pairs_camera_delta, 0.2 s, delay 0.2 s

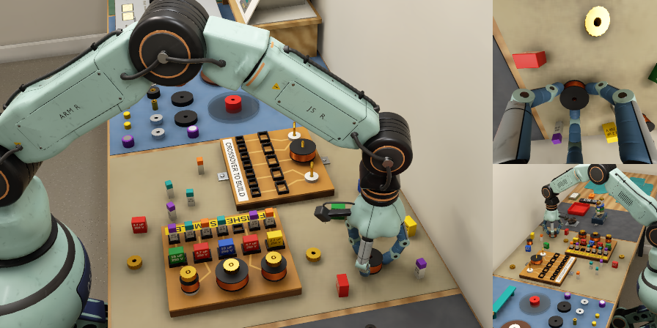R 218 165 1037, 4 78 63, 46 -57 68, 37, tips 0 -28 147, 23 13 146, -22 13 147. Base. Camera 809, -5 -78 -63

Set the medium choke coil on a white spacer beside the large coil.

position x=-3 y=-19 z=-11 grip=-16 thumb thumb_x=+0 thumb_y=+13 thumb_z=-5 index index_x=-15 index_y=-9 index_z=-6 middle middle_x=+15 middle_y=-9 middle_z=-7 | base forward=+0 left=+0 turn_left=+0.0
